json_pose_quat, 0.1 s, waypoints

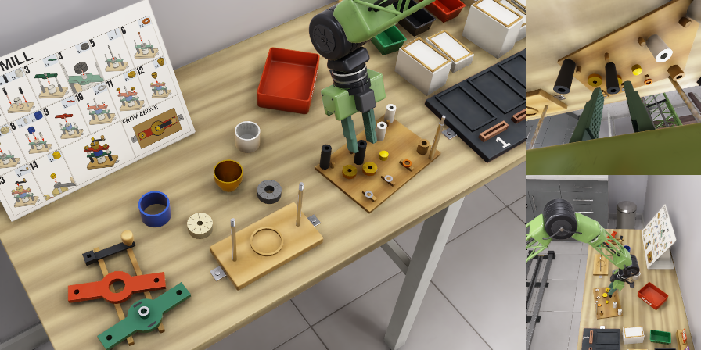R 831 -148 59, -38 20 -90, -46 -89 0, 34. Base. Camera 576 704 1099, 30 -53 -79, -87 -50 1
{"arm": {"position": [0.831, -0.148, 0.059], "rotation": [0.052, -0.948, 0.231, 0.212], "gripper": 0.034}, "base": [0.000, 0.000, 0.000]}

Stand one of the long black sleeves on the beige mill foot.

{"arm": {"position": [0.831, -0.148, 0.045], "rotation": [0.051, -0.948, 0.232, 0.214], "gripper": 0.022}}
